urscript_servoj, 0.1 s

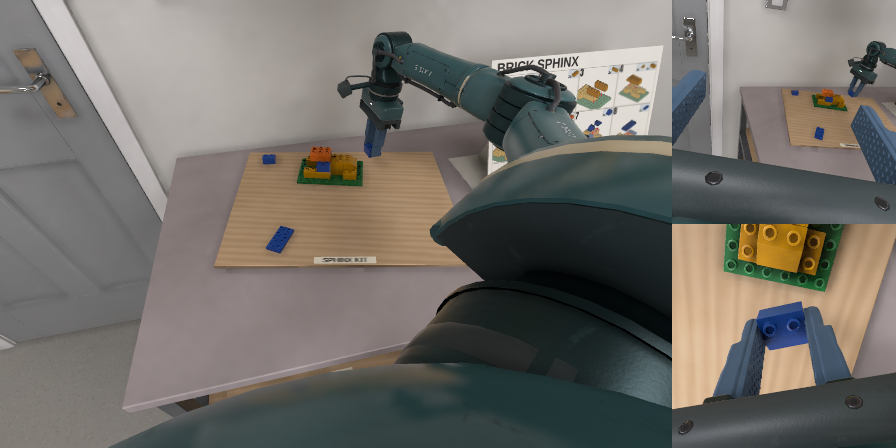R joints 68 64 -64 55 -95 88 -78, 492 -561 82, 5 9 -99, 92 -40 1, 30. L joints 31 40 42 142 -75 88 7, 310 242 435, 65 -76 -7, -76 -65 -5, 110. Torso joints 365. Base. Head -44 47. Camera 87 -55 493, 50 -47 -73, -69 -72 0
servoj([1.1950, 1.1255, -1.1198, 0.9573, -1.6610, 1.5402, -1.3677]) # right
rq_move(184) # right
servoj([0.5363, 0.7004, 0.7413, 2.4743, -1.3124, 1.5316, 0.1148]) # left
rq_move(0) # left
set_torso([0.365])
set_base([0.000, 0.000, 0.0000])
set_head([-0.7622, 0.8129])

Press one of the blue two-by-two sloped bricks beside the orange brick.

servoj([1.1895, 1.1373, -1.1096, 1.0120, -1.6626, 1.5276, -1.1521]) # right
rq_move(205) # right
set_base([0.000, 0.000, -0.0003])
set_head([-0.7610, 0.8123])
